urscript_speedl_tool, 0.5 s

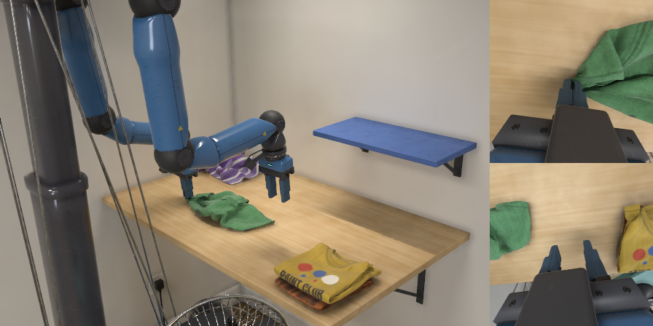R 74 652 1502, 8 99 7, 71 -1 -71, 40. L -234 783 1845, 6 100 6, 60 1 -80, 5. Base. Camera 815, -1 34 94, 100 4 0

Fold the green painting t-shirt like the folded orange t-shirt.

speedl(in_tool([0.002, -0.043, 0.001, 0.00, 0.01, -0.45]), a=5) # right
rq_move(146) # right
speedl(in_tool([-0.001, -0.013, 0.001, 0.00, 0.01, 0.00]), a=5) # left
rq_move(189) # left
set_base([0.000, 0.000, 0.000])
